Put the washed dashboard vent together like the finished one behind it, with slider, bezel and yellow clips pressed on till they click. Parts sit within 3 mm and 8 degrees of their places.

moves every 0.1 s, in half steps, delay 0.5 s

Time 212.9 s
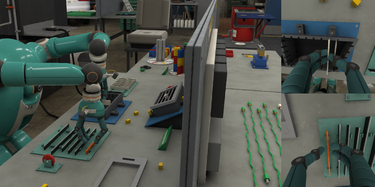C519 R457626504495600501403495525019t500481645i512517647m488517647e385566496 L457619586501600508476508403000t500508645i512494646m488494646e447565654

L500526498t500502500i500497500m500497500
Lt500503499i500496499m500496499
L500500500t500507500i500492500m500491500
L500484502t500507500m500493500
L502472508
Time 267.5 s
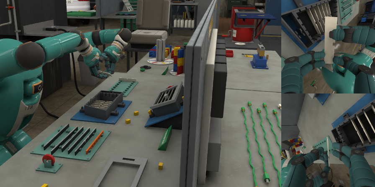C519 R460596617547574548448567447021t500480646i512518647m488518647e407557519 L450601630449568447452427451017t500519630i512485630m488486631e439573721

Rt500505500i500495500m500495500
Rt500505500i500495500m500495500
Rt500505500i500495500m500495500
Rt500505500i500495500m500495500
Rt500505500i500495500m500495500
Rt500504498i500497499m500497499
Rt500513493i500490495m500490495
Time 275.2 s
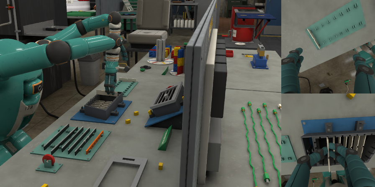C519 R466618610495600498475497403000t500493645i512507646m488507646e422561553 L464602699500600500430500428126t500575646i512426646m488426647e410562746

hold
R500518502t500517491i500485493m500485493 L508502502t500496500i500505500m500504500
R500534500t500506498i500495498m500495498 L514502506500496500500t500488500i500513500m500512500
R500536500t500499500i500501500m500501500 L516502508500494500500i500512500m500512500
R500524500t500498500i500502500m500502500 L516500508500492500500t500490500i500511500m500511500
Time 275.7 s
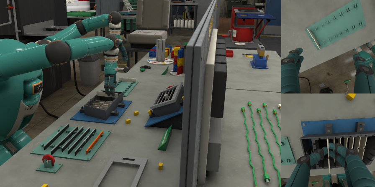C519 R466619610499600497475497403000t500493645i512507646m488507646e422560552 L464602699500600500430500428126t500575646i512426646m488426647e410562745

Rt500497499i500503499m500503499 L516500506502492500500t500493500i500512500m500511500
R500498500t500496499i500504499m500504499 L518500506502492498500t500494500i500512500m500511500
R500484500t500491500i500508500m500508500 L516500506500492498500t500494499i500512500m500511500
R498472494500502500500t500493501 L516500508500492500500t500494499i500512500m500511500
R495464462500512500500t500495501 L516500508500492500500t500493500i500512500m500511500
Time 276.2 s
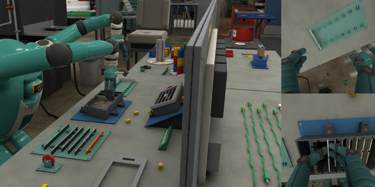C519 R466625610499600497475497403000t500491645i512508647m488508647e422564552 L467602700500600500433500426109t500564646i512438647m488438647e412562745

R492464424500526500500 L516500506500492500500t500492500i500512500m500511500
R489476394498538500500 L516502504502494500500t500491500i500512500m500512500
R487490378498546500500 L516502506502494500500t500491500i500512500m500512500
R487498374500550500500e454492405 L516506508500492498500t500491500i500512500m500512500
R485498374500550502500e450494413 L514508506500492498500t500491500i500512500m500513500
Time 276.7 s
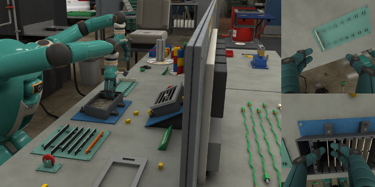C519 R466622608499600497474497404016t500483645i512516646m488516646e421561549 L472602703500600501439501421082t500554646i512456647m488454647e414563744

R485498374500550502500e448492423 L512510506502492500500t500488500i500512500m500513500
R485502374498550502500 L512512504502492500500t500488500i500506500m500507500
R487500376498550500500 L512512504500492500500t500488500i500505500m500506500
R487502374500550500500 L510514504500492500500t500487500m500504500
R487498374500550500500 L508514504500492498500t500496499m500502499
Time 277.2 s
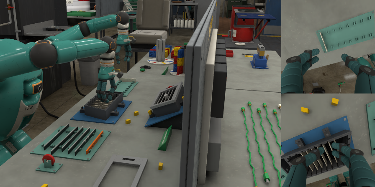C519 R463617577499600497438497421018t500482645i512517646m488517646e410558524 L476603705501600501444501417052t500541646i512473647m488471647e416564743

R487498374498550502500 L508516502500492498500t500496499i500504499m500505499
R487502376498550502500 L506518502500492500500t500496500i500501500m500501500
R487508378500550500500e459504469 L506518502502492500500t500498500i500502500m500501500
R489524388500550500500 L504516502502494500500t500495499i500503499m500503499
R490536408498548500500 L504516502500494500500t500497500i500499500m500499500
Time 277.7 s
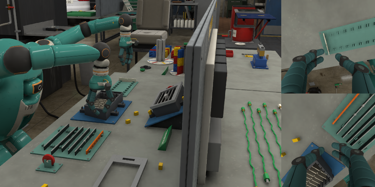C519 R460617542497600499409497459018t500482645i512517646m488517646e395559506 L479606706501600502451502413024t500523646i512483647m488482647e417565742

R493538444498540500500 L504518502500492500500t500498500i500500499m500501500
R499532478500532500500 L504518502500492500500i500497501m500498501
R500518496500518500500 L502518502500492500500i500498500
L502518502502492500500m500499500
L502518500502492498500
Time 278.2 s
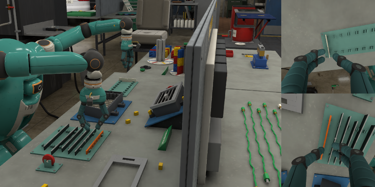C519 R456621510495600501400495506018t500482645i512517646m488517646e385562497 L480611707501600503457503410016t500519645i512486646m488485646e418566742

L502518500500492498500
L502518500500492500500
L502518500500492500500e502498498
L502518500500492500500e498496500
L500516500500494500500
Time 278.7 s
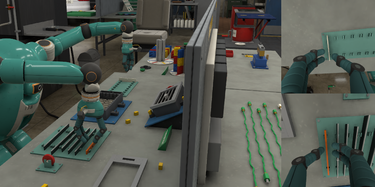C519 R456626505495600501403495525018t500482645i512517646m488517646e384563496 L481616707501600504465504407017t500518645i512483646m488484647e418567742

L500518502500494500500
L500518502502492500500
L500518500502492500500
L500516498
L500510500500498500500
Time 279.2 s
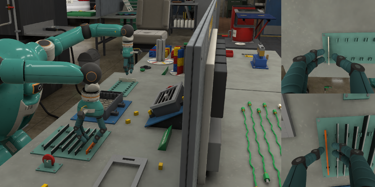C519 R456626505495600501403495525018t500482645i512517646m488517646e384563496 L482621707501600504471504404017t500518645i512483646m488484647e418567742

hold
hold
hold
L502512498t500496500i500504500m500505500
L502524498500500498500
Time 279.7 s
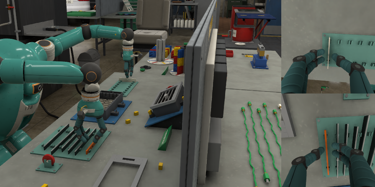C519 R456626505495600501403495525018t500482645i512517646m488517646e384563496 L482625707500600505476505403017t500518645i512483646m488484647e418568742

L500522498t500496500i500504500m500505500
L500512500t500496500i500504500m500505500
Lt500496500i500504500m500505500
Lt500496500i500504500m500505500
Lt500496500i500504500m500505500
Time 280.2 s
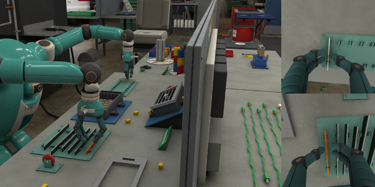C519 R456626505495600501403495525018t500482645i512517646m488517646e384563496 L482628707501600505477505403012t500515645i512486646m488487647e418568742

Lt500496500i500504500m500501500
Lt500501500i500505500
L500498500t500496498i500503499m500505498
L500488500t500486493i500509495m500513494
L498470494t500477487i500516491m500520490
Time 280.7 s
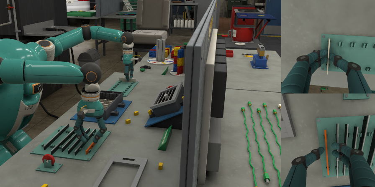C519 R456626505495600501403495525018t500482645i512517646m488517646e384563496 L482629707501600505477505403001t500510645i512491646m488492647e418569742

L493446474t500475485i500518490m500521489
L487434446t500476486
L482448412502500500500t500477487
L475472387
L473490375502500500500e551500451
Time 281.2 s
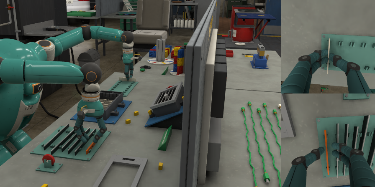C519 R456626505495600501403495525018t500482645i512517646m488517646e384563496 L482626707501600505477505403000t500508645i512494646m488494647e418568742

L473496373502500500500
L471500373502500500500
L471502373
L471500375502500500500
L471500375e548498405
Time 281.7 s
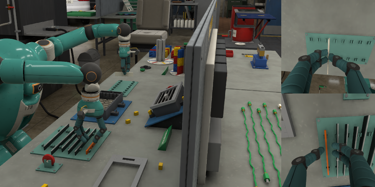C519 R456626505495600501403495525018t500482645i512517646m488517646e384563496 L477615682502600506477506403000t500508644i512494646m488494647e428567734

L471500373e543494397
L471500375500500500500
L473502383
L477502397502500500500
L484504430
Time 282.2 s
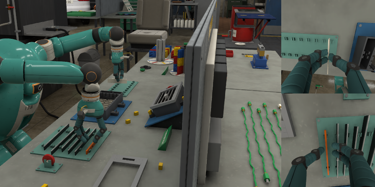C519 R456626505495600501403495525018t500482645i512517646m488517646e384563496 L470616647502600508477508403000t500508644i512494646m488494647e444568711

L491506462500500498500
L496506486
hold
hold
hold
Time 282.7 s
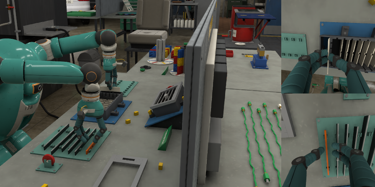C519 R456626505495600501403495525018t500482645i512517646m488517646e384563496 L464616618501599510477510403000t500508644i512494646m488494647e451568685

L500502500502502508500e500492496
Re500494502 L502504500504504514500
L502504500502504510500
L500506500e498490502
L502510500
L506502498500500498500
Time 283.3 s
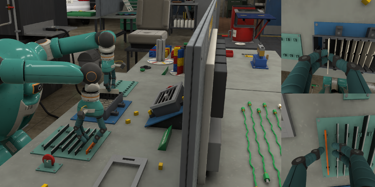C519 R456626505495600501403495525018t500482645i512517646m488517646e384564496 L463617616502600510476510403000t500508644i512494646m488494647e451568683

L502506500500500494500
L496508502498500490500
hold
L500502500498500498500
hold
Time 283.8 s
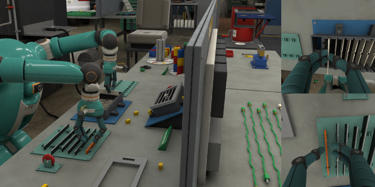C519 R456626505495600501403495525018t500482645i512517646m488517646e384562497 L464618616496599511474509404000t500508644i512494646m488494647e451566682

hold
R504514496t500504500i500496500m500496500 L500504500t500483491i500514493m500516492
R506528492500500498500t500505500 L500508500t500494498i500505498m500506498
R504524494t500505500i500496500m500496500 L500508500t500501500i500499500m500499500
R500512498t500505500i500496500m500495500 Lt500502500i500498500m500498500
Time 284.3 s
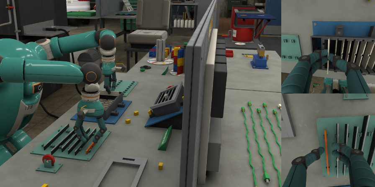C519 R456626505495600501403495525018t500482645i512517646m488517646e384562497 L464619617501600510474510404000t500508644i512494646m488494647e451566683

Rt500505500i500496500 L500498500t500503500i500497500m500497500
Rt500505500i500496500m500495500 L500494500t500503500i500496500m500496500
Rt500505500i500495500m500495500 L500484500t500513500i500488500m500486499
R500500500t500500499i500495500m500495500 L500468504t500520500i500480500m500479499
Rt500505498i500497499m500497499 L502440518498500500500t500525501i500475501m500474500
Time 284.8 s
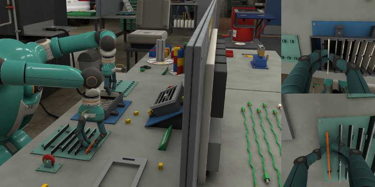C519 R457630504496600501403496525010t500487645i512513646m488513646e385564496 L464621617500600510474510404000t500510645i512492646m488493647e451567683

R500498500t500515492i500490495m500490495 L501418538496500500500t500517500i500481500e483450540
R500488500t500524486i500484491m500483491 L502426568496500500500t500510500e474444567
R500470504t500526485i500482490m500481490 L504450594
R501442522m500481490 L503474608498500500500i500498500
R501424546500500502500t500524486i500482491 L503490612496500502500
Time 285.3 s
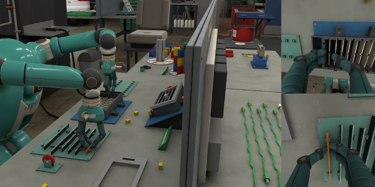C519 R457630504496600501403496525002t500490646i512509647m488509647e385564496 L464615617500600510474509404031t500525645i512477646m488477646e450564685

R500438582 L505498614
R499464610500500502500 L505502614498500500500e450504597
R499484624500500504500 L503502614498500500500
R501494628502500504500 L503500614498500502500
R501500628e543484539 L503500614498500502500
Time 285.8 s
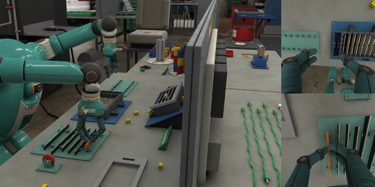C519 R457619509496600501403496525000t500493645i512508646m488508646e385561498 L464601643501600505475505403060t500539645i512462646m488462647e442557709

R499502628502500502500 L503500614498500500500
R499500628502500504500 L503500614498500500500
R501502628 L503500608498500502500
R501502626 L504502582498500500500
R501506624500500502500e550490573 L503506550498500500500
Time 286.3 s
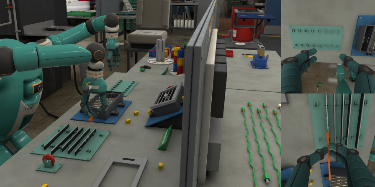C519 R457614538494600502403494525000t500493645i512508646m488508646e394556506 L464601671500600503475503403060t500539645i512462647m488462647e425559733

R499520610 L501504522
R500534590502500502500
R501536552
R500528516 L500500498
R500518500
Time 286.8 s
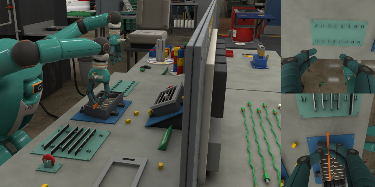C519 R456615574492600502403491524000t500493645i512508646m488508646e408554523 L464602698500600500474500403060t500539645i512462647m488462647e410560745

R500508498
hold
Rt500523487i500481490m500480489
hold
hold
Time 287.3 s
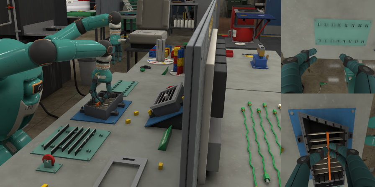C519 R456622590490599503404490524000t500493645i512508646m488508646e414557531 L464602699500600500474500403060t500539645i512462647m488462647e410560746

R502502498502500498500
R504502496504498498500
R502502496
R500504498
R500506500
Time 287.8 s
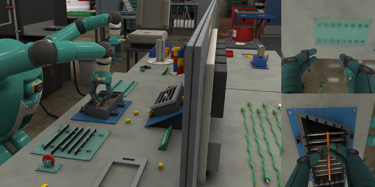C519 R456623590490599503404490524000t500492645i512508646m488508646e414557531 L464602699500600500474500403060t500539645i512462647m488462647e410560746

R500508500
R500506500494500502500
R502502502488500504500
R502502504488500504500
R500502502490500502500
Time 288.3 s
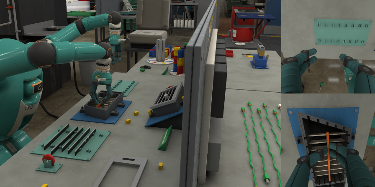C519 R456624589491599505403490523000t500492645i512508646m488508646e413558530 L464602699500600500474500403060t500539645i512462647m488462647e410560746

R500502500
hold
hold
hold
Rt500515492i500487494m500487493
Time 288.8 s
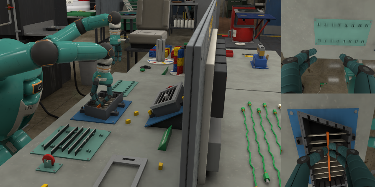C519 R456624589489599498403490524000t500492645i512508646m488508646e415557534 L464602699500600500474500403060t500539645i512462647m488462647e410560746

Rt500504499i500497499m500497499
Rt500499500i500501500m500501500
Rt500497500i500502500m500502500
Rt500496500i500503500m500503500
Rt500494500i500505499m500504499
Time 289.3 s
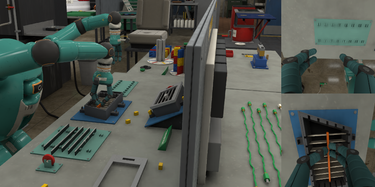C519 R456624589489599496403491524000t500492645i512508646m488508646e415557534 L464602699500600500474500403060t500539645i512462647m488462647e410560746

Rt500490501i500507500m500506500
Rt500489501i500505500
Rt500490502
R500504500t500491501
Rt500493501
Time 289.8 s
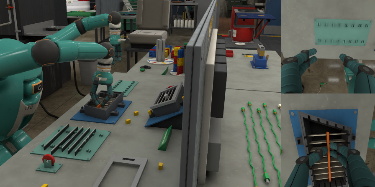C519 R456624589489599496403491524005t500490644i512512647m488512646e415557534 L464602699500600500474500403060t500539645i512462647m488462647e410560746

Rt500494502
R500504498t500496502
R500502498t500497502
R500496498
R502480500t500498502
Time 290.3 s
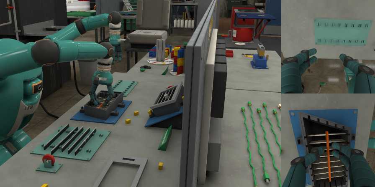C519 R456624590490599496403491524020t500480644i512518646m488517646e415557534 L464602699500600500474500403060t500539645i512462647m488462647e410560746

R510464500502502498500t500501501
R536462501504502494500t500504499
R560470499506500494500t500504499
R574484500506500494500
R574496500504500494500
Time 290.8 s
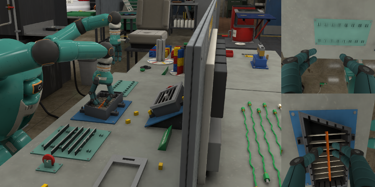C519 R456623589489599496403491524023t500477646i512518646m488517646e415556534 L464602699500600500474500403060t500539645i512462647m488462647e410560746

R558500499502500496500
R536500501502500496500
R516500500
hold
hold
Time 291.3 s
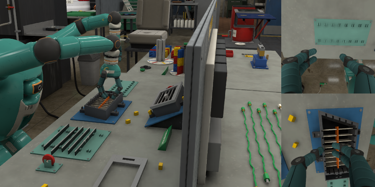C519 R470616589494600501403494525020t500481646i512518646m488517646e418557541 L464602699500600500474500403060t500539645i512462647m488462647e410560746

R494500512502500502500
R485500526502500506500
R471502547502500508500
R460500567502500508500
R454502575502500510500
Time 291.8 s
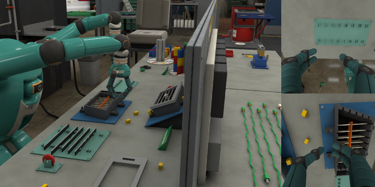C519 R477616589495600502403495525019t500481646i512518646m488517646e419558544 L464602699500600500474500403060t500539645i512462647m488462647e410560745

R454508573502500510500e505496534
R463526559504500508500
R475542543504500506500
R485540524
R496524508
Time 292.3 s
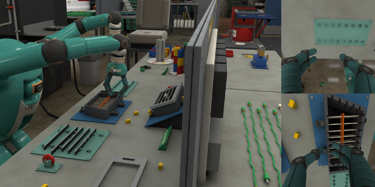C519 R469616601489599504404489524019t500481646i512518646m488517646e421558550 L464602699500600500474500403060t500539645i512462647m488462647e410560746

R496510502
R494504500
R494500500
hold
R498500502
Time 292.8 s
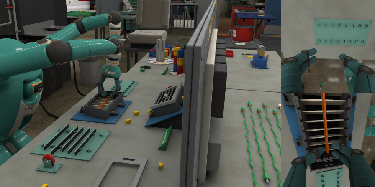C519 R462623613484599506404483524019t500481646i512518646m488517646e422561554 L464602699500600500474500403060t500539645i512462647m488462647e410560746

R498500502
hold
hold
R504496498
R506492496
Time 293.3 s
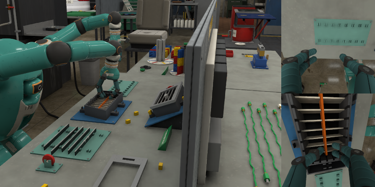C519 R460624614484599506404483524019t500481646i512518646m488517646e422561553 L464602699500600500474500403060t500539645i512462647m488462647e410560746

R506478498498500498500
R506464492498500496500
R525462461498500492500
R548472423498500490500
R558484405498500490500
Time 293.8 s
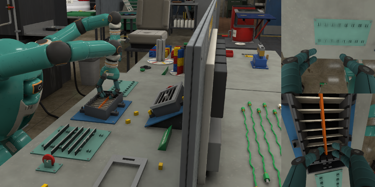C519 R461623613484599506404483524019t500481646i512518646m488517646e422561553 L464602699500600500474500403060t500539645i512462647m488462647e410560746

R556496409496500492500
R542500435496500492500
R525500463498500494500
R510500482498500496500
hold
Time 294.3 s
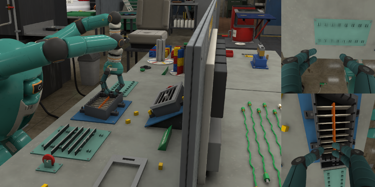C519 R470616600491600504403490524019t500481646i512518646m488517646e420558547 L464602699500600500474500403060t500539645i512462647m488462647e410560746

hold
hold
R494500512500500502500
R483500528502500504500
R471500549502500508500
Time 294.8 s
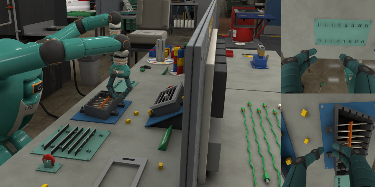C519 R477616589496600502403495524019t500481646i512518646m488517646e419558544 L464602699500600500474500403060t500539645i512462647m488462647e410560746

R460500565502500510500
R456502575504500510500
R456508573504500510500
R463526559502500508500
R473542543502500506500
R485540524
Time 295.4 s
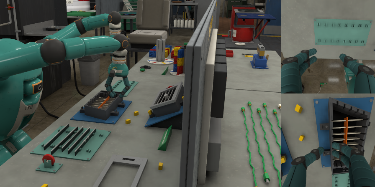C519 R472616597491600503403491524019t500481646i512518646m488517646e420558548 L464602699500600500474500403060t500539645i512462647m488462647e410560746

R496524506e502506502
R496510502e500498500
R494502502e498498496
R496500502e500500498
R496500500e500496500
